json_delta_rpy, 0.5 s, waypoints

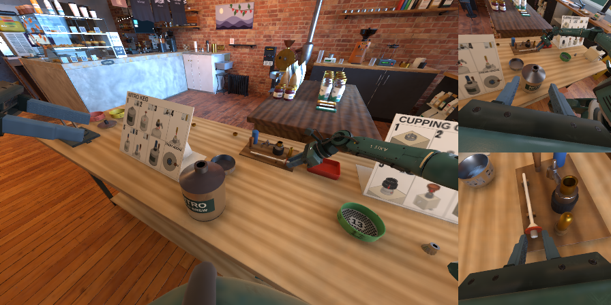R 581 -351 32, 41 53 -75, 80 -60 1, 30. L 387 213 350, 31 -79 -52, -93 -36 0, 60. Base. Head -8 37. Camera 115 -12 472, 79 -11 -60, -14 -99 0

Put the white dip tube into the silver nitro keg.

{"right": {"position": {"x": 0.0, "y": 0.0, "z": -0.1}, "grip": 0.07}, "left": {"position": {"x": -0.3, "y": -0.1, "z": 0.2}}, "base": {"forward": 0.0, "left": 0.2, "turn_left": 0.0}}
